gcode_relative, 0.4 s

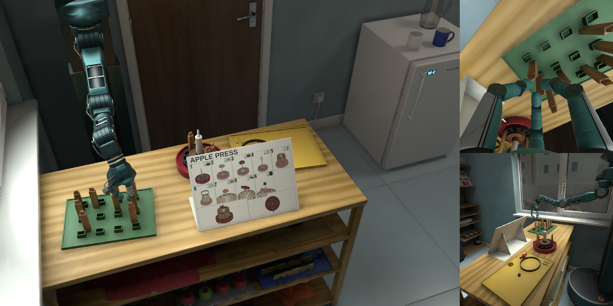R 716 -17 165, -5 1 -100, -95 -32 5, 17, tips 0 -17 153, 14 8 152, -14 8 152. Base. Camera 1909 -59 1344, -71 26 -65, 35 94 -1

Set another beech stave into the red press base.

G91 G1 X-0.2 Y-0.5 Z-32.7 A0.0 B0.0 C0.0 S16.7
